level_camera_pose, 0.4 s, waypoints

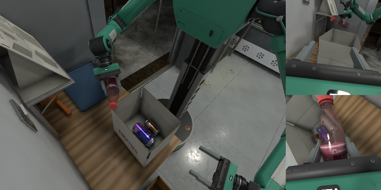R -91 562 441, 29 76 -58, -96 22 -19, 56. L 250 560 140, -84 0 55, 55 0 84, 90. Base. Camera 1667, 7 79 60, 100 -9 0
R477640360529576442404522481056 L563640285416500555555500584090 B500500500

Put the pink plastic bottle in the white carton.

R500635341529590467412512455055
